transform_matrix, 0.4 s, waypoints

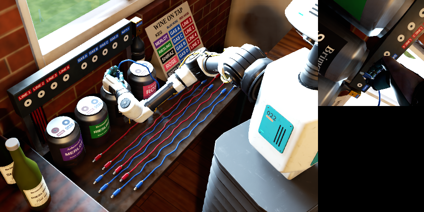R 163 -710 243, -68 -73 -4, 73 -69 2, 9, tips 16 34 125, 22 59 127, 4 58 127, -12 50 122, -28 51 109. Base. Camera 608 303 1187, -38 -58 -72, -85 53 1
matrix: 0.048 0.727 -0.684 0.163 0.017 -0.686 -0.728 -0.710 -0.999 0.023 -0.045 0.243; gripper: 0.009; thumb: 0.016 0.034 0.125; index: 0.022 0.059 0.127; middle: 0.004 0.058 0.127; ring: -0.012 0.050 0.122; little: -0.028 0.051 0.109
base: 0.000 0.000 0.000

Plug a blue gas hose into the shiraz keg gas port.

matrix: 0.022 0.879 -0.477 0.161 0.059 -0.477 -0.877 -0.709 -0.998 -0.009 -0.062 0.236; gripper: 0.000; thumb: 0.018 0.058 0.116; index: 0.020 0.043 0.121; middle: 0.005 0.049 0.123
